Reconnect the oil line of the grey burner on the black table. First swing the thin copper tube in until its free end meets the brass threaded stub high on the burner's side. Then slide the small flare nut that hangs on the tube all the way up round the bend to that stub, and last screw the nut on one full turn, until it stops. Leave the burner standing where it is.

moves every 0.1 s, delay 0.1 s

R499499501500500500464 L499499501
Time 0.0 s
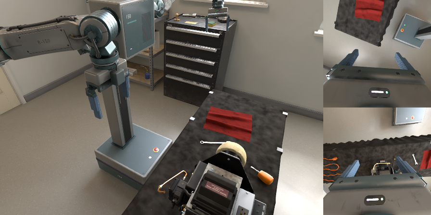C537 R467585363500600500551500586110e380547380 L589589560505596471404512524110e544533656

R502505499499504499500
R508515495497509497500
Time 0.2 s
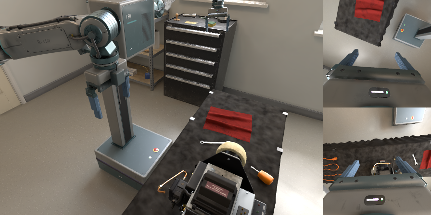C537 R467585363500600500551500586110e380547380 L589589560505596471404512524110e544533656

R517531489495518493500e507541493
R526545483492526489500e513565492 L499499501
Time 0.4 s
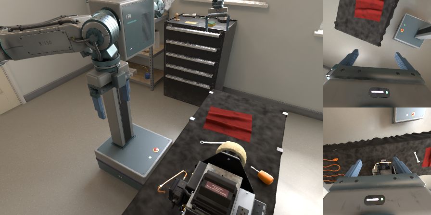C537 R469588362502600498556501583082e380547380 L589589560505596471404512524110e544532656

R533555480491532486500
R536559478490536484500
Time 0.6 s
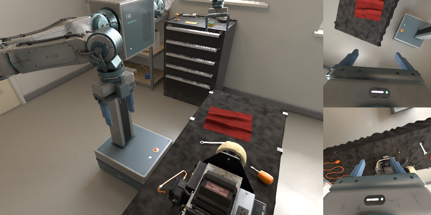C537 R474596359507599492569500572074e381556378 L589589560505596471404512524110e544532656

R535559479489537483500
R534558480489538482500
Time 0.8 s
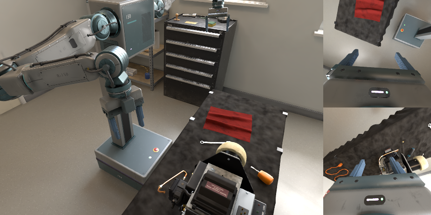C537 R480607355514598485583497556074e385571377 L589589560505596471404512524110e544533656

R531556482490537481500
R530554483490537479500
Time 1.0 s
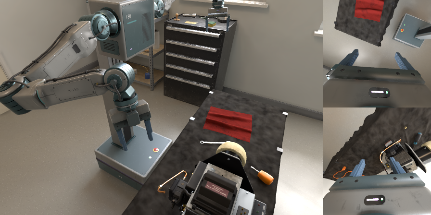C537 R486617351520595474593491537074e388586379 L589589560505596471404512524110e544533656

R526550484491535480500
R523544485491532480500
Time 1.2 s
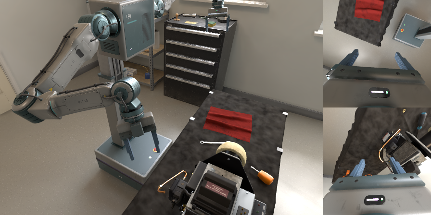C537 R491627348524590465597481517074e392599383 L589589560505596471404512524110e544533656

R517535489493525484500
R512525493494519488500
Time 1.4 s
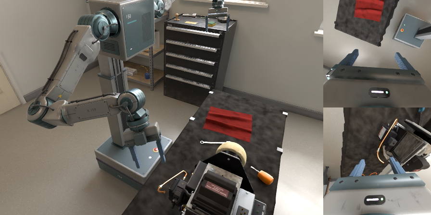C537 R495634345527585456595470500074e395612388 L589589560505596471404512524110e544533656

R506515496496511492500
hold
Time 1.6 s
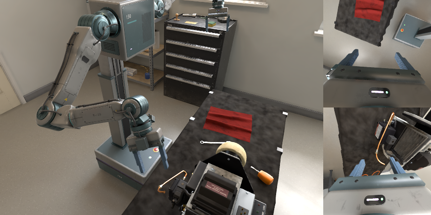C537 R497639344527582450593464491074e398619393 L589589560505596471404512524110e544533656

hold
hold
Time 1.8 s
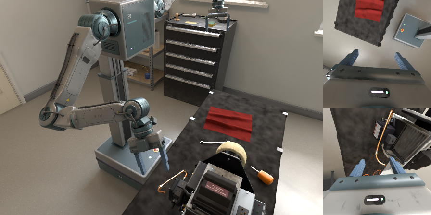C537 R497640344528581448592461489074e399622395 L589589560505596471404512524110e544533656

hold
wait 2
R499498501
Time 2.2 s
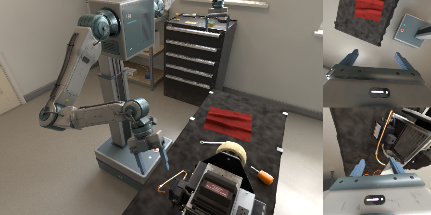C537 R497640344528581448592461489074e398622395 L589589560505596471404512524110e544533656

R498497501500501500500
hold
R499498500
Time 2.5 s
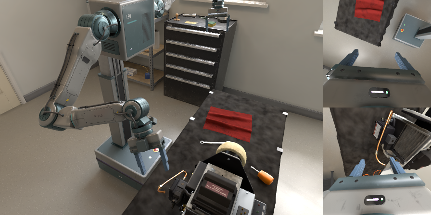C537 R497640344528581448592461489074e398622395 L589589560505596471404512524110e544533656

hold
hold
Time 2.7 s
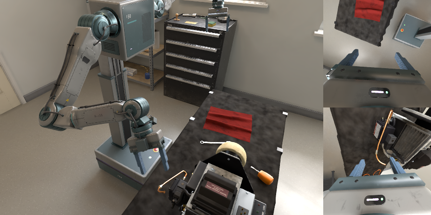C537 R497639344528581448591461489074e399622395 L589589560505596471404512524110e544533656

R499500500500500500460
R499502499500499500460
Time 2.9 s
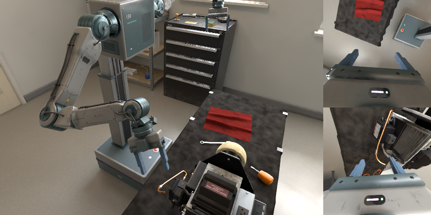C537 R497639344528581448591461488074e399622395 L589589560505596471404512524110e544533656

R500505496500499500460
R502511493
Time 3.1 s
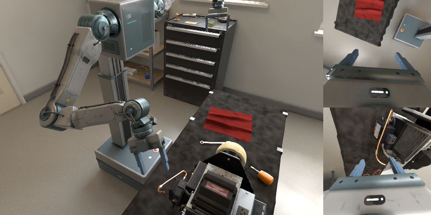C537 R497640344528581448592461489074e399622395 L589589560505596471404512524110e544533656

R503515489
R505519487500500500461
